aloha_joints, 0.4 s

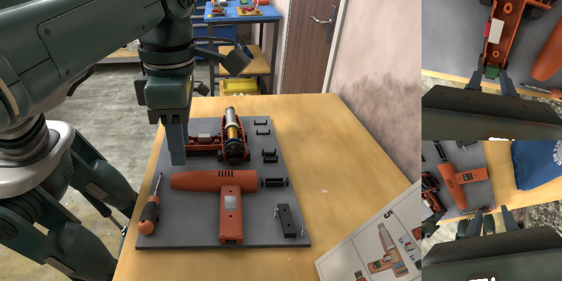R joints 104 62 -89 123 -77 98 -118, 366 -243 254, 0 0 -100, -2 -100 0, 41. L joints 101 21 -124 123 -99 60 102, 314 70 59, 2 1 -100, 0 -100 -1, 36. Torso joints 402. Base. Camera 419 -579 497, -2 82 -57, 100 -1 -4
[1.767, 0.360, -2.170, 2.153, -1.732, 1.041, 1.784, 0.33, 1.816, 1.087, -1.553, 2.142, -1.347, 1.705, -2.052, 0.37, 0.402, 0.000, 0.000, 0.000]

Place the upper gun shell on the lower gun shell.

[1.807, 0.385, -2.140, 2.180, -1.683, 1.066, 1.763, 0.33, 1.762, 0.988, -1.590, 2.090, -1.409, 1.641, -1.700, 0.55, 0.402, 0.000, 0.000, 0.000]
